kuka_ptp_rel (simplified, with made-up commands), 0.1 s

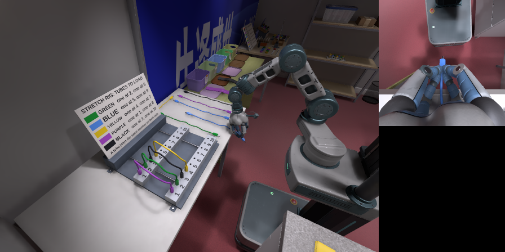R joints 71 -77 38 107 -5 53 -31, 416 -105 796, -31 2 -95, 72 65 -22, 2, tips 0 -8 160, 11 0 160, 0 13 160, -15 0 159. Torso joints 560. Base. Camera 384 711 1515, 31 -69 -66, -91 -42 1

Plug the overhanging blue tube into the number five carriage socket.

PTP_REL {A1 0.09, A2 -0.11, A3 -1.03, A4 0.39, A5 -0.09, A6 0.62, A7 0.13}
GRIP(0.0)
